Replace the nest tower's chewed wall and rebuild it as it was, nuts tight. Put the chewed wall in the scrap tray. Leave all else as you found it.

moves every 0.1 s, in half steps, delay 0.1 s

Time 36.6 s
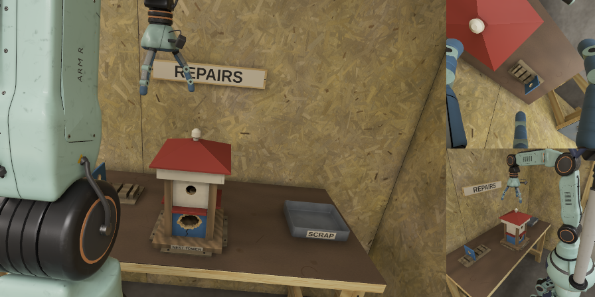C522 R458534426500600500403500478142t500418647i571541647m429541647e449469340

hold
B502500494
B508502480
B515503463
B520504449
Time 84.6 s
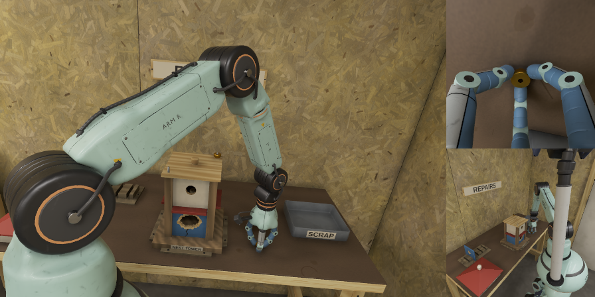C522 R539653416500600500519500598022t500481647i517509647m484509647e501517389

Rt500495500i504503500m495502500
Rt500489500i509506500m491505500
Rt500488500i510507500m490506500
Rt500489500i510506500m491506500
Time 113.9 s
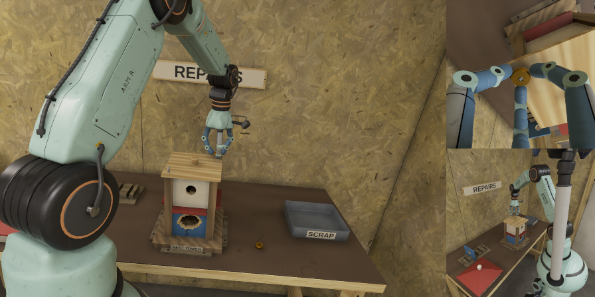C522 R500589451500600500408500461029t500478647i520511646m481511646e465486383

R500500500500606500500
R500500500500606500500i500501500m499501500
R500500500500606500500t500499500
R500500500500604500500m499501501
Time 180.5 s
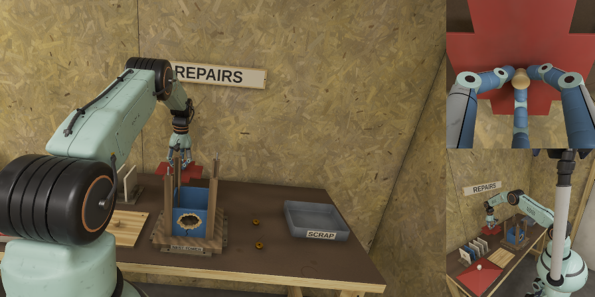C522 R462636496500600500415500552018t500483646i515508646m485509646e454534419

R502578501
R502548501
R501528498
R501520498
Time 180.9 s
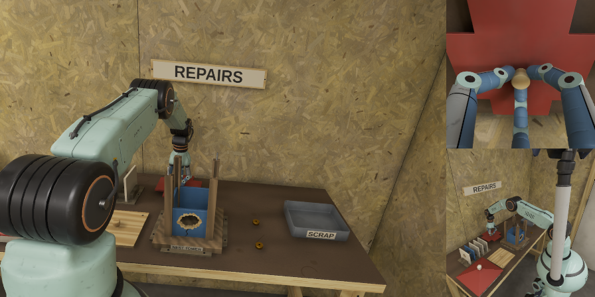C522 R462648496500600500415500552018t500483646i515508646m485509646e454543421

R500514500
R500506500
hold
hold
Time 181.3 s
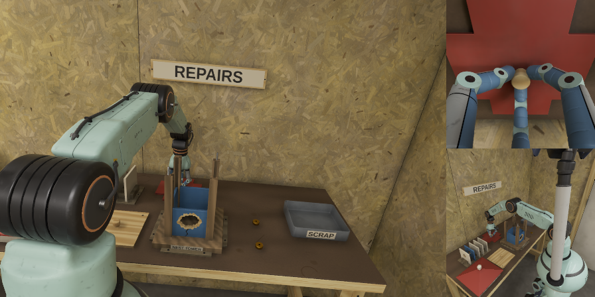C522 R462650496500600500415500552019t500483646i515509646m485509646e454544421

R500500500t500508496i491494495m509494495
Rt500501500i499500500m501500500
Rt500498500i502501500m498501500
Rt500496500i503502500m497502500
Rt500494500i505503500m495503500
Rt500494500i505503500m495503500
Ri503502500m497501500
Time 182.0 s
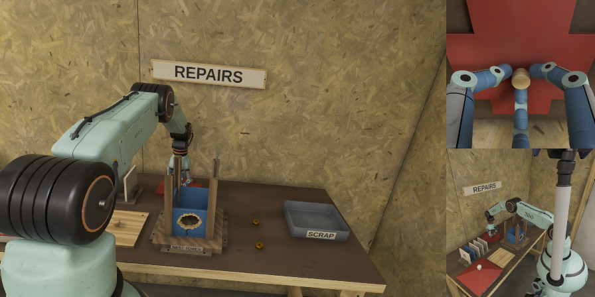C522 R462650496500600500415500552031t500477646i520512646m480512646e454544421

hold
R500488500
R500466500
R501436498500504500500
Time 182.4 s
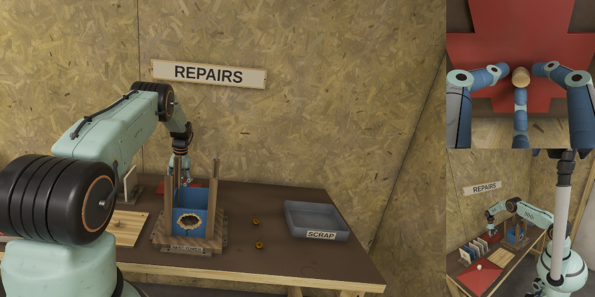C522 R462647496500600500415500552033t500475646i521513646m479512646e454541421

R502406496500512500500
R502384492500522500500
R504380484500528500500
R506378476500532500500
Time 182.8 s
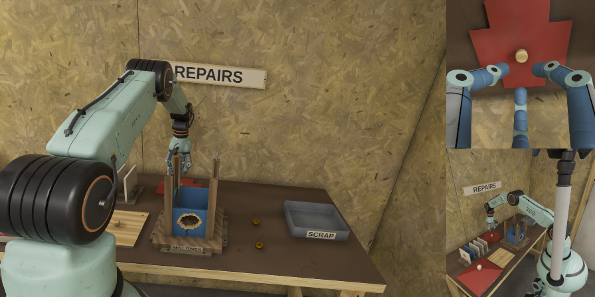C522 R463623494500600501424499565033t500475646i521513646m479512646e454524415

R508382466497534501500
R510386454497534501500
R514396442500532500500
R518402426500532500500
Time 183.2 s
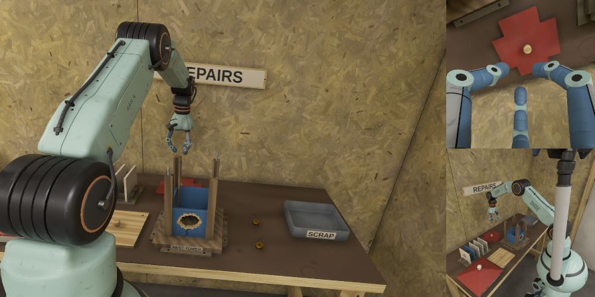C522 R465598484500600501443499582033t500475646i521513646m479512646e454503403

R522416413497532501500
R526430401497534501500
R525446394497532501500
R526460388497532501500
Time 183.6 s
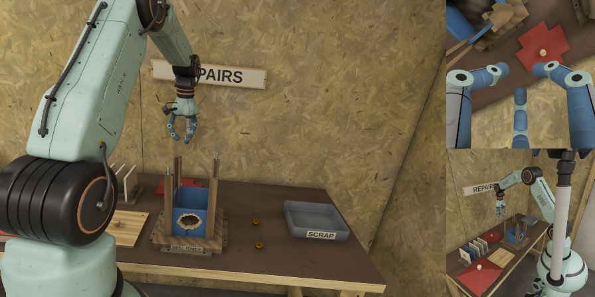C522 R470583463500600501464499593033t500475646i521513646m479512646e454485385

R530472380498534499500
R530486380498532499500
R531498379497532501500
R531512383497532501500
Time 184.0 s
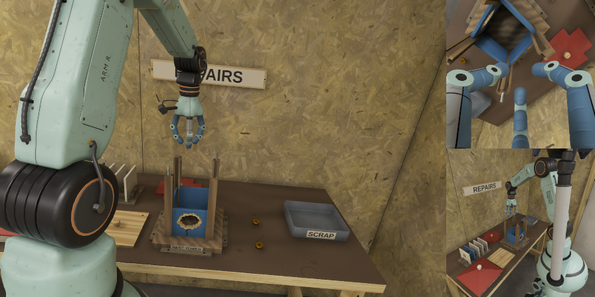C522 R477579437500600501489499599033t500475646i521513646m479512646e452473365

R528526393498526499500
R520542418498518499500
R510562458
R504578488497502501500
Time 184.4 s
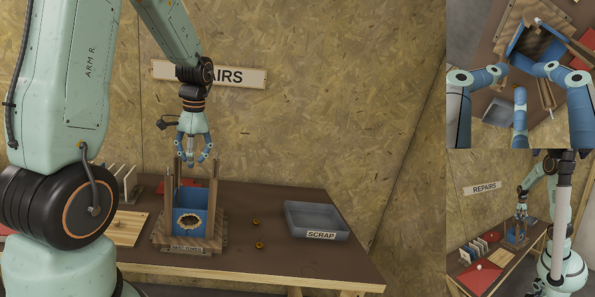C522 R482590419500600501503499600033t500475646i521513646m479512646e452471358

R502584501
R500586500
R500588500
R500588500
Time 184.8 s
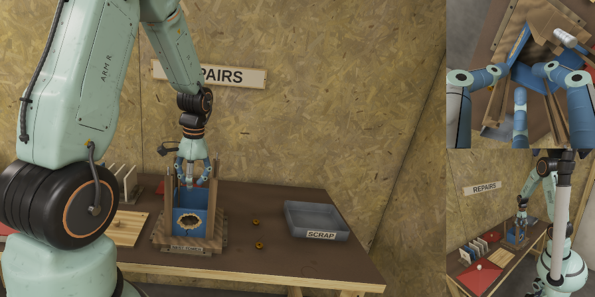C522 R482607419500600500503500600033t500475646i521513646m479512646e457477370

R500590500
R500580500
R500562500
R500538500
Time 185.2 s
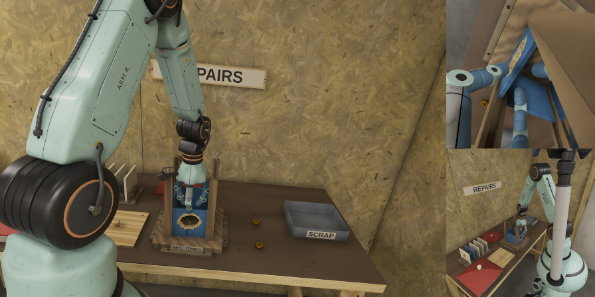C522 R482624419500600500503500600033t500475646i521513646m479512646e462485383

R500516500
hold
hold
hold
Rt500504500i497498500m503498500
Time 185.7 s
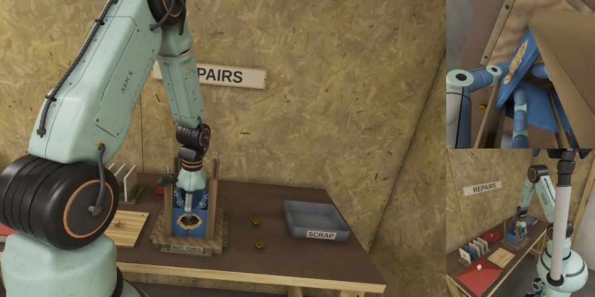C522 R482626419500600500503500600033t500475646i521513646m479512646e463486384

hold
Rt500504500i497498500
Rt500504500i497498500m503498500
Rt500504500i497498500m503498500
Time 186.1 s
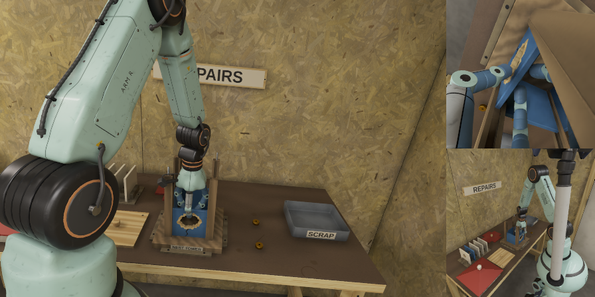C522 R482626419500600500503500600025t500480646i518511646m482510646e463486384

Rt500504500i497498500m503498500
Rt500504500i496498500m503498500
Rt500504500i496498500m503498500
Rt500499500i496498500m504498500
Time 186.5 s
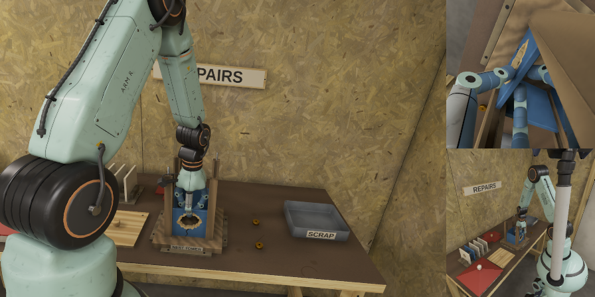C522 R482626419500600500503500600016t500484647i514508646m485508646e463486384

Ri496498500
Ri496498500m504498500
Ri496497500m504498500
Ri496497500m504498500
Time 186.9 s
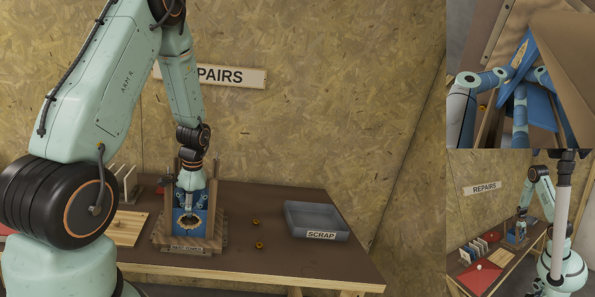C522 R482626419500600500503500600011t500482647i509506647m490506646e463486384

Ri496497500m504498500
Ri500499500m504497500
Rm504497500
Rt500501500i498498499m501499499
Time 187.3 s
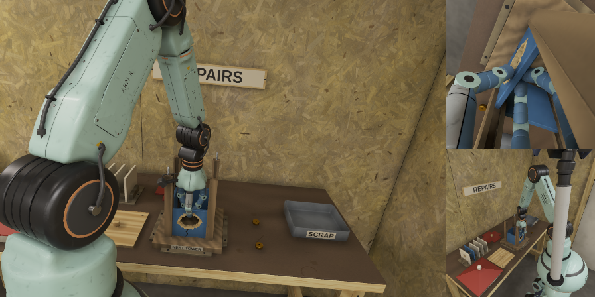C522 R482626419500600500503500600008t500482647i508505647m493504647e463486384

Rt500507497i489494494m508495495
Rt500514494i482490489m515491489
Rt500517491i479488485m519488485
R500488500t500515492m519489486
R500466500t500515492
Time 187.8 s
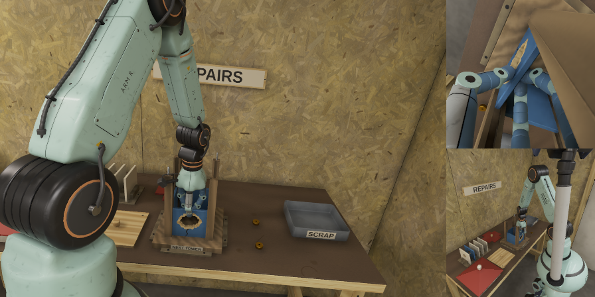C522 R482626419500600500503500600003t500484646i505504646m494504646e463486383

R500442500
R498424499
R498414499
R500410500
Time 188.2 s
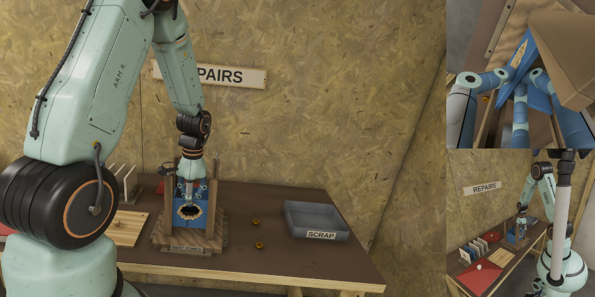C522 R482612419500600500503500600003t500484646i505504646m494504646e458477372

R500412500
R500410500i481488486
R501412498
R500412500
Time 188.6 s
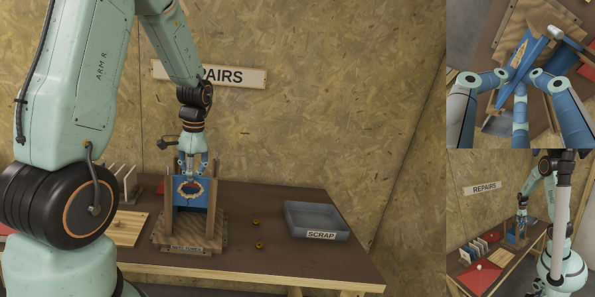C522 R482592419500600500503500600003t500484646i505504646m494504646e452471359

R500410500
R500412500
R500416500
R500424500
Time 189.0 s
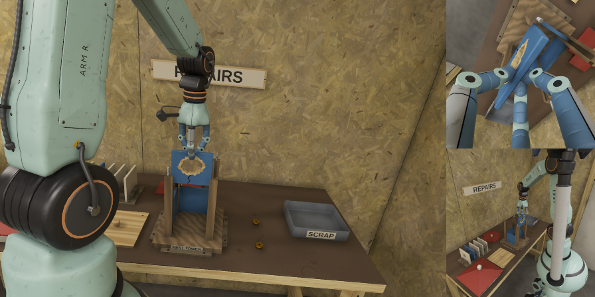C522 R482573419500600500503500600003t500484646i505504646m494504646e448468349

R516442504500498500500
R544468511499496497500
R572488521499486493500
R600500529497472487500
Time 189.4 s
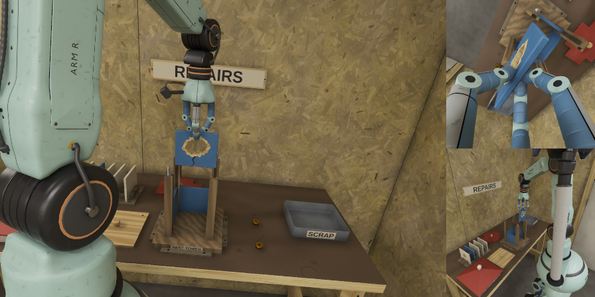C522 R488562421502600500500500600003t500484646i505504646m494504646e449469351

R615506530496464482500
R619510532495460479500
R617512531495460479500
R619514532492460480500
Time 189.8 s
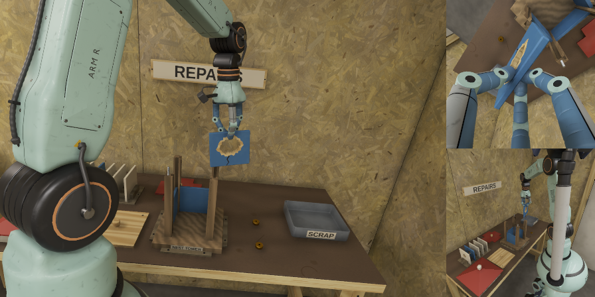C522 R513563428514599499473504596003t500484646i505504646m494504646e459473362

R616518533490460479500
R619522532490460479500
R615526530490460479500
R616530533489460478500
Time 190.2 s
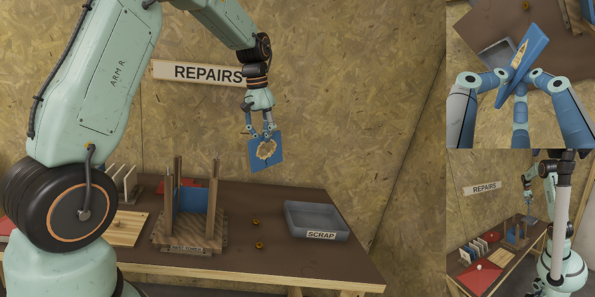C522 R539567435527596498447516583003t500484646i505504646m494504646e471481373

R614534532486462479500
R612540531483462480500
R610548532481462479500
R606556530481462479500
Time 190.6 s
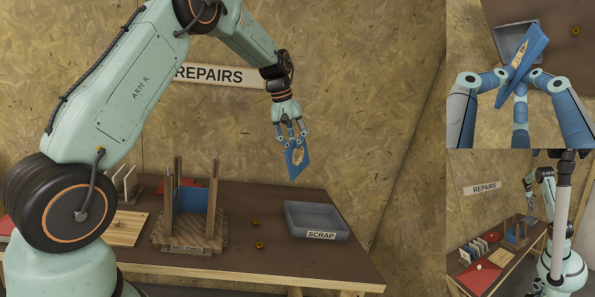C522 R567577442542591497428536559003t500484646i505504646m494504646e484494383

R600566529481462479500
R593576525480464478500
R582590524479464480500
R570602522477464479500
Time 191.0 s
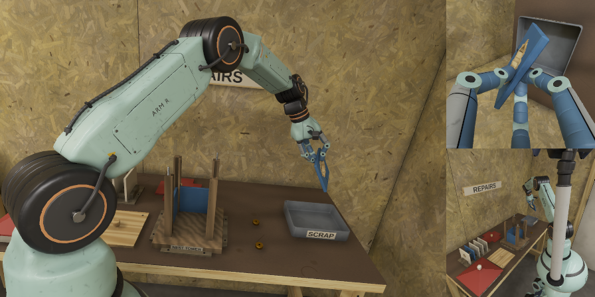C522 R586590447554584497422552535003t500484646i505504646m494504646e496512391

R552608518477468479500
R532612512480472483500
R518600509484478487500
R506574505
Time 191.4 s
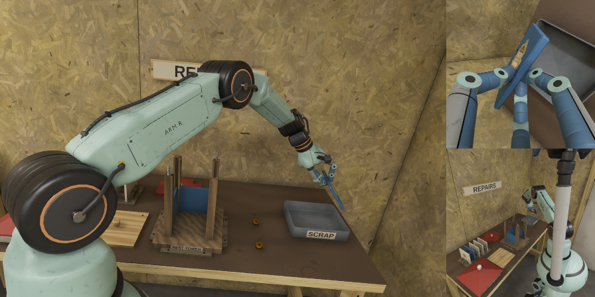C522 R597613450565576496424565507003t500484646i505504646m494504646e502530396

R501544503497496496500
hold
hold
hold
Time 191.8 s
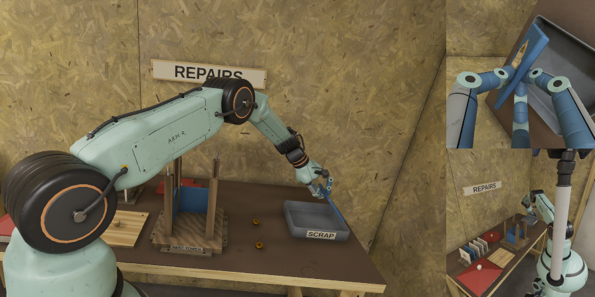C522 R597621450566575497425567503003t500484646i505504646m494504646e502533397

hold
R503522504501498498500t500513494i483490488m517490488
R507542508t500512495i485491490m515491490
R506556510502498501500t500511495i486491491m514492491
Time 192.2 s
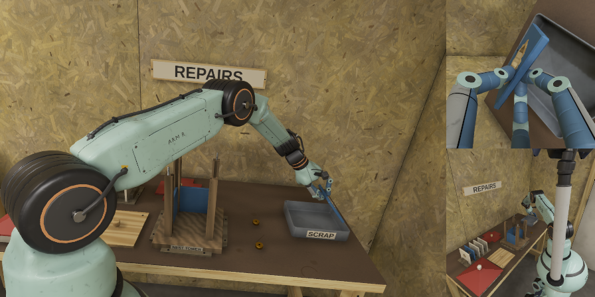C522 R598627451567574498426567503004t500483646i505503646m494503646e503537398

R504558506t500510496i487492492m513493492
R501548503i488492492m512493492
R499532502i488493492
R490524502t500510496i489493493m511494493
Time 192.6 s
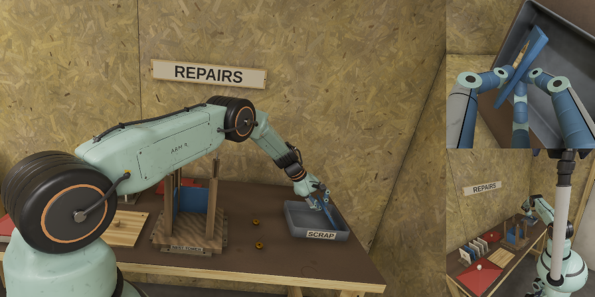C522 R598636452567575498425567503004t500483647i505503646m494503646e505545399

R482524500
R479524501t500509495
R479528501t500509496
R479532501
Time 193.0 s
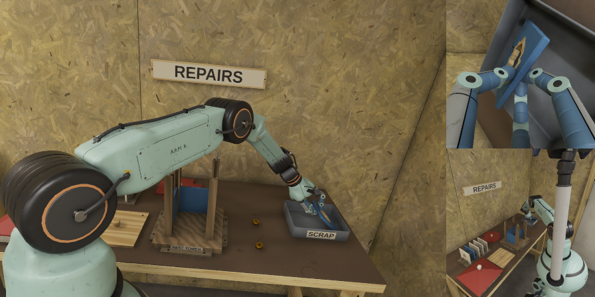C522 R594642452567574499426567503004t500484646i505504647m494504646e503546400

R484534501
R488532501500500500500
R491530500
R494520499t500507497
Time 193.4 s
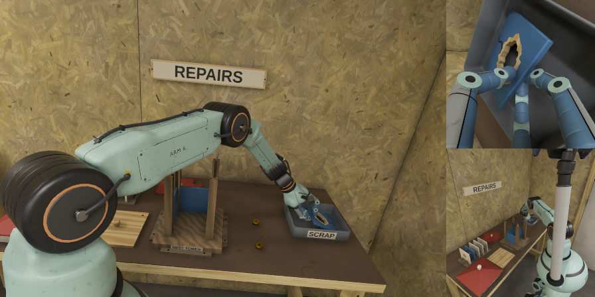C522 R591648452567574499426567503006t500485645i505506647m494507647e502550402

Rt500503499i493493495m507493495
hold
Rt500504499
Ri494494495m506494495
Rt500502499i499497497m501497497
Rt500496500i509502499m492503499
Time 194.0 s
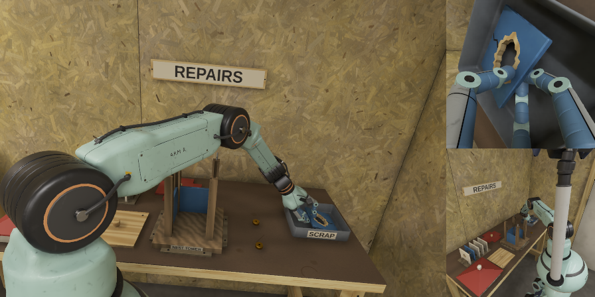C522 R591649452567574499426567503007t500483646i506506647m493506647e502550402

Rt500492501i515506500m486506500
Rt500492501i516506500m486506501
Rm490505501
Rt500498500i505502500m496502500
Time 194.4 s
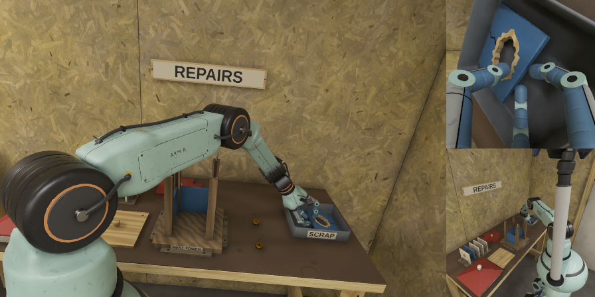C522 R591649452567574499426567503034t500474647i522512646m479513647e502550402

Ri501501500
R497500501t500501500
R488494501
R479484501
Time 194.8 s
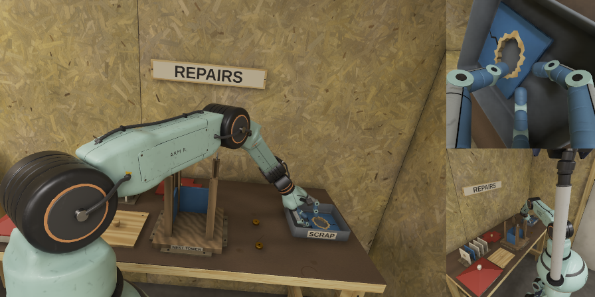C522 R590649452567574499426567503034t500475647i522513646m478513646e502549402

R482462500
R487444503
R479438514
R460444529499500502500
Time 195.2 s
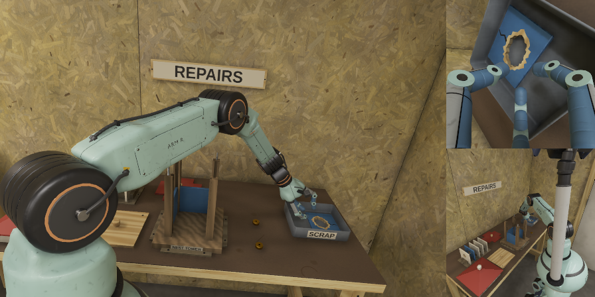C522 R586638454567574499426567503034t500475647i522513646m478513646e499539402

R432452548499500506500
R408464561499500511500
R395470565500500513500
R394476562500500513500
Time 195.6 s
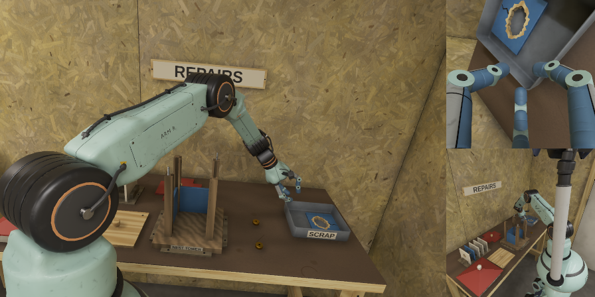C522 R564629467561579499421561502034t500475647i522513646m478513646e489531406

R392480557500500513500
R389482553502500514500
R386484551502500514500
R386484547500502513500
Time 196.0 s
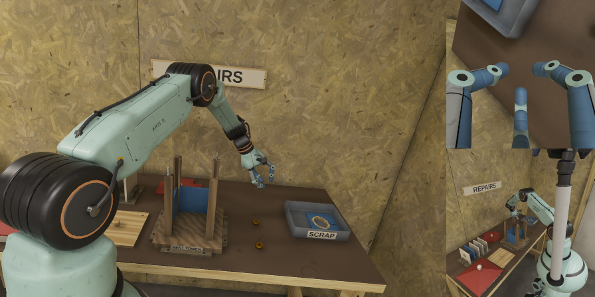C522 R542625478554584500416554503034t500475647i522513646m478513646e477527410

R383486543500502513500
R383488539500500513500
R382488536502500514500
R382488532501500516500
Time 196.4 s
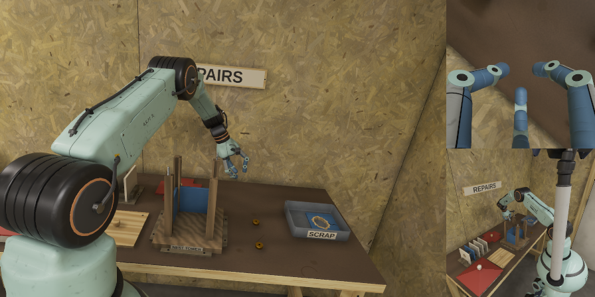C522 R516622487546589499411546504034t500475647i522513646m478513646e466525413

R380490528499500515500
R377492525500500513500
R379492521500500513500
R379492517502500514500
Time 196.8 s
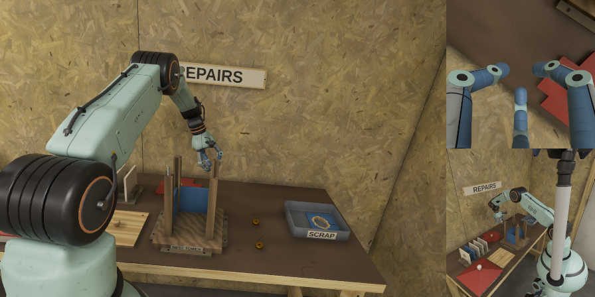C522 R489620492536593499407536503034t500475647i522513646m478513646e455524415

R376492513502500514500
R378494509500500513500
R378496505500500513500
R377496502500500513500
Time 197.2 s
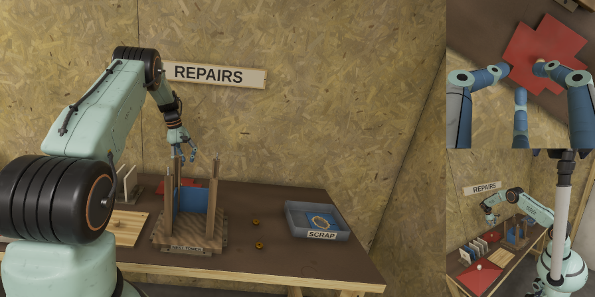C522 R460619494527596500404527504034t500475647i522513646m478513646e444522415

R379494499499500515500
R378496496501500516500
R377498491502500514500
R377498486500500513500
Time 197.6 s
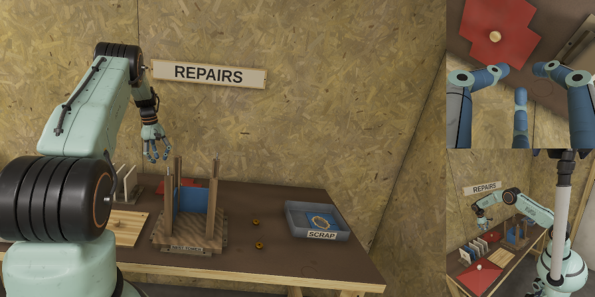C522 R433618493517599500402517504034t500475647i522513646m478513646e434521414

R376498483500500513500
R378500480502500514500
R380502474502500514500
R379504469499500515500
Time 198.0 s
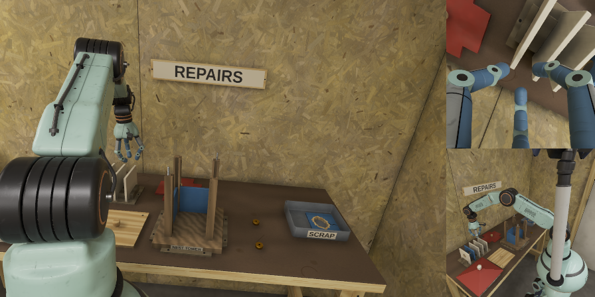C522 R405618488507600501400507504034t500475647i522513646m478513646e423519411

R385510466498500513500
R394514466500500509500
R424520472
R459524483
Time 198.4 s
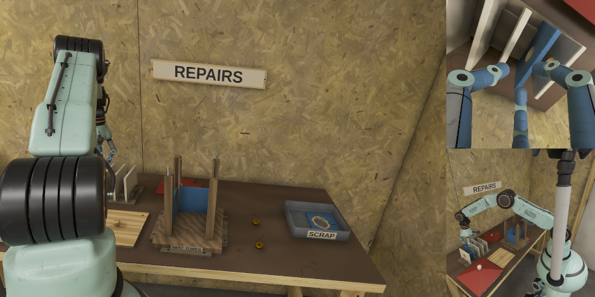C522 R383621481501600501400501504034t500475647i522513646m478513646e414520409

R483516494
R496504498
hold
hold
R502514501499498502500
